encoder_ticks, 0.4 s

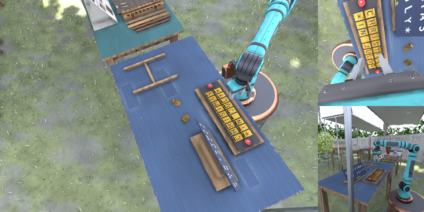R joints -21 -12 100 0 93 126, 492 169 1078, 0 1 -100, 97 -25 0, 42. Base. Camera 1034 402 1918, -22 -44 -87, -80 59 -10
1806,1906,3182,2052,3101,3481,42,0,0,2048

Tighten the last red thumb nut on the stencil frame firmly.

1817,1901,3180,2048,3110,3471,42,0,0,2048
